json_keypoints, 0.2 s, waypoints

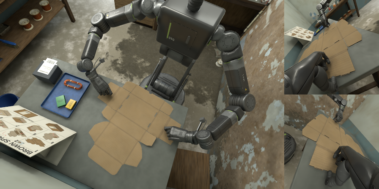R 471 -261 0, 3 12 -99, 22 97 12, 28, tips 16 17 106, 16 77 108, 6 44 74, -10 40 66, -22 39 60. L 481 234 0, 2 -12 -99, -19 97 -12, 29, tips 16 -17 107, 16 -77 108, 6 -44 75, -10 -40 66, -22 -39 60. Base. Camera 724 131 900, -37 -19 -91, -53 85 4
{"right": {"points": [467.5, -275.6, 118.6, 465.5, -284.7, -3.5, 476.2, -237.9, 2.5], "thumb": [15.9, 17.0, 106.5], "index": [16.3, 77.2, 107.6], "middle": [6.0, 43.6, 74.1], "ring": [-10.0, 40.4, 66.4], "little": [-21.6, 39.1, 59.8]}, "left": {"points": [478.1, 248.0, 118.8, 475.9, 257.8, -3.2, 485.3, 210.4, 2.5], "thumb": [15.7, -16.6, 106.9], "index": [16.1, -76.9, 107.7], "middle": [6.2, -43.6, 74.7], "ring": [-10.0, -40.2, 65.7], "little": [-21.7, -39.1, 59.8]}, "base": [0.0, 0.0, 0.000]}

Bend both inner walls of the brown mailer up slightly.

{"right": {"points": [467.6, -272.1, 117.7, 465.7, -280.9, -4.4, 476.3, -234.2, 1.7], "thumb": [16.7, 17.8, 106.4], "index": [16.3, 77.4, 107.3], "middle": [6.0, 43.8, 74.1], "little": [-21.1, 39.1, 60.3]}, "left": {"points": [477.4, 244.1, 117.0, 475.1, 253.3, -5.0, 484.7, 206.5, 0.8], "thumb": [15.9, -16.6, 107.0], "middle": [6.2, -43.6, 74.1], "ring": [-10.1, -40.4, 66.4], "little": [-21.1, -39.1, 60.3]}, "base": [-0.1, 0.5, 0.000]}
